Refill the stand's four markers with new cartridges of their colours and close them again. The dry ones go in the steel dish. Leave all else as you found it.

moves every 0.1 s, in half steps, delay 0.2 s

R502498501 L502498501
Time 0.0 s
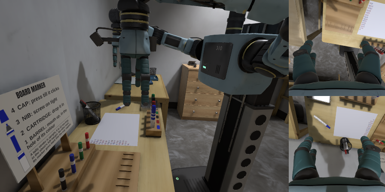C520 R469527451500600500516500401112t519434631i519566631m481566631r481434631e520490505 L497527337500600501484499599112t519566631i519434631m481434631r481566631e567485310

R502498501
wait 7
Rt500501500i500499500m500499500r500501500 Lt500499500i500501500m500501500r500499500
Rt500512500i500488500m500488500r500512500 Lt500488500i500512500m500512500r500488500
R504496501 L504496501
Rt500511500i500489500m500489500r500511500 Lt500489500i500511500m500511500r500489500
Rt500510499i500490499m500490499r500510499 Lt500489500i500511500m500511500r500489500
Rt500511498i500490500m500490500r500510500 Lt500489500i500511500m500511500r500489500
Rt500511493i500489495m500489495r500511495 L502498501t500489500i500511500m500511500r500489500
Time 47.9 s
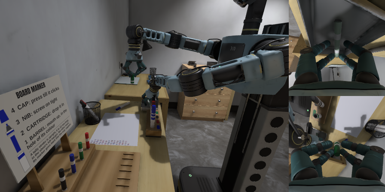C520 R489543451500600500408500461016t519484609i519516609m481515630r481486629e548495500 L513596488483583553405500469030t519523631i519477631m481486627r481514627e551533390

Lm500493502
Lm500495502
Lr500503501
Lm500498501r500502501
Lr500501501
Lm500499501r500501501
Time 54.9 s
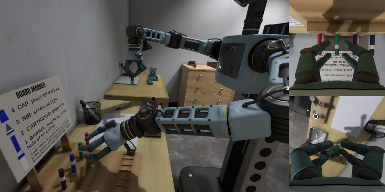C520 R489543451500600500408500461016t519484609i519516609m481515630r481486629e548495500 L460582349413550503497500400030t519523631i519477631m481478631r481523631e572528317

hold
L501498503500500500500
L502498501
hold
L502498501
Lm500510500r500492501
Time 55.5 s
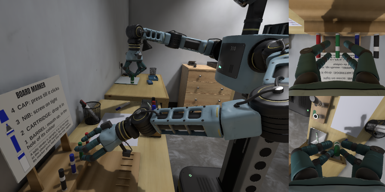C520 R489543451500600500408500461016t519484609i519516609m481515630r481486629e548495500 L458583350413550503497500400030t519523631i519477631m481478631r481523631e571529318

Lm500516495r500484495
Lm500516495r500484495
Lm500515494r500484494
Lm500515493r500485493
hold
hold
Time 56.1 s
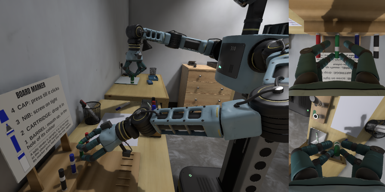C520 R489543451500600500408500461016t519484609i519516609m481515630r481486629e548495500 L458583350414550503497500400030t519523631i519477631m481489629r481512629e571529318

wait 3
L502486501
L502472501
L504454501
L505444504
L512446513
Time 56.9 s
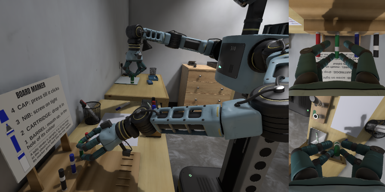C520 R489543451500600500408500461016t519484609i519516609m481515630r481486629e548495500 L458581349414550503497500400030t519523631i519477631m481489629r481512629e571528318

L523452524500502500500
L543456549
L560454571500504500500
L570450595
L576450606
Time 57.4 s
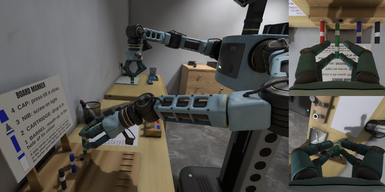C520 R489543451500600500408500461016t519484609i519516609m481515630r481486629e548495500 L462571354414550503496500400030t519523631i519477631m481489629r481512629e574523314

L574452616e486498507
L573456620500502500500
L569460624
L568462626
L567464628
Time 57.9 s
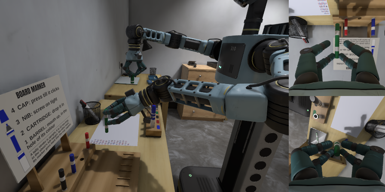C520 R489543451500600500408500461016t519484609i519516609m481515630r481486629e548495500 L475562373414550504495500400030t519523631i519477631m481489629r481512629e573523315

L567468628502502501500
L567472630e439520572
L567476630
L569482629500502500500
L572486628
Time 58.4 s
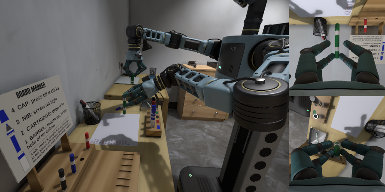C520 R489543451500600500408500461016t519484609i519516609m481515630r481486629e548495500 L489555402414550506494500400030t519523631i519477631m481489629r481512629e560527328

L576492623499502502500
L581498621500502500500
L586504614500504500500e471522611
L588508604
L582514586
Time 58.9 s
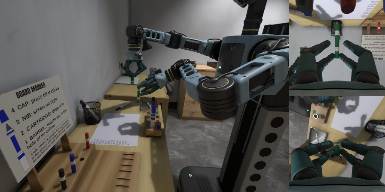C520 R489543451500600500408500461016t519484609i519516609m481515630r481486629e548495500 L502553425414550506493500400030t519523631i519477631m481489629r481512629e552532346

L571516569500502500500
L556520548
L541522532500504500500
L526524517
L512522507
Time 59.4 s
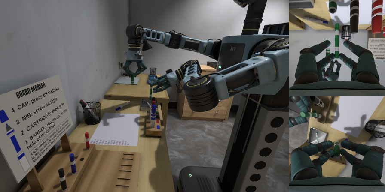C520 R489543451500600500408500461016t519484609i519516609m481515630r481486629e548495500 L518556443414550507491500400030t519523631i519477631m481489629r481512629e550537366

L506514500
hold
L503502499
hold
hold
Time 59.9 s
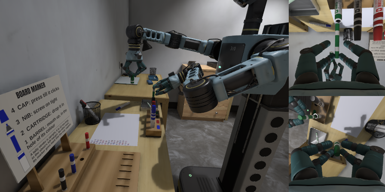C520 R489543451500600500408500461016t519484609i519516609m481515630r481486629e548495500 L521560445414550509490500401030t519523631i519477631m481489629r481512629e550538366

hold
hold
hold
hold
L501500496
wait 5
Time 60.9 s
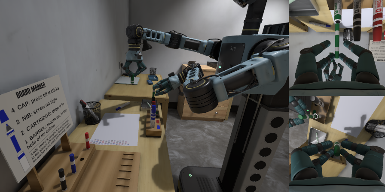C520 R489543451500600500408500461016t519484609i519516609m481515630r481486629e548495500 L521560444414550509490500401030t519523631i519477631m481489629r481512629e550538366

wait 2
L501500498
L501504498
L501508498
L501512498
L501512498
L501512498
L503510499
hold
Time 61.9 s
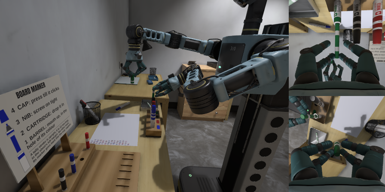C520 R489543451500600500408500461016t519484609i519516609m481515630r481486629e548495500 L520562444414550509490500401030t519523631i519477631m481489629r481512629e551539365

hold
L502500501
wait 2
L503510499
L503526499
L501552498
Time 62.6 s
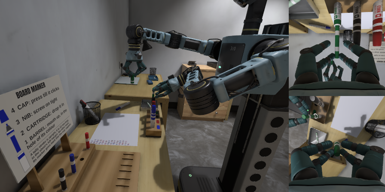C520 R489543451500600500408500461016t519484609i519516609m481515630r481486629e548495500 L520563444414550509490500401030t519523631i519477631m481489629r481512629e551540365

L500570500
L500576500e512520498
L503572499
L504556500
L503538499
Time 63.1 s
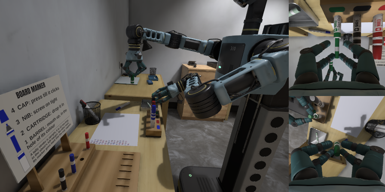C520 R489543451500600500408500461016t519484609i519516609m481515630r481486629e548495500 L520573444414550508490500401030t519523631i519477631m481489629r481512629e553543365

L503520499
hold
hold
hold
hold
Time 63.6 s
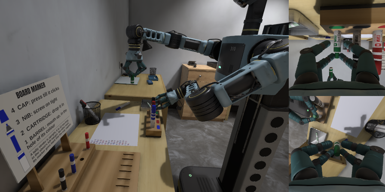C520 R489543451500600500408500461016t519484609i519516609m481515630r481486629e548495500 L520582444414550509490500401030t519523631i519477631m481489629r481512629e554545365

Lm500492499r500507499
Lm500493498r500507498
hold
Lm500490500r500509500
Lm500493502r500507502
Lm500496503r500504503
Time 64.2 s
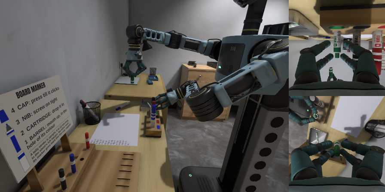C520 R489543451500600500408500461016t519484609i519516609m481515630r481486629e548495500 L520582444414550509490500401030t519523631i519477631m481482627r481519627e554545365

Lm500500503
Lm500500502r500500502
hold
Lm500500501
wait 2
R510500497500496500500 L502510501
R520504493500490500500 L502520501
R542512487500480500500 L504526501502498501500
